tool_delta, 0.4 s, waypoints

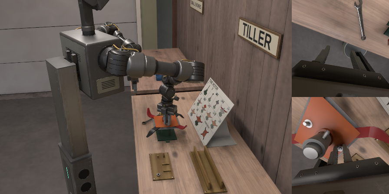R 94 864 1494, 0 100 0, 84 0 -54, 16. L -111 790 1840, 0 100 0, 22 0 -98, 64. Base. Camera 1808, -2 42 91, 100 4 0

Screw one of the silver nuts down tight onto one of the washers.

R500500500500500608491 L500500500 B500500500
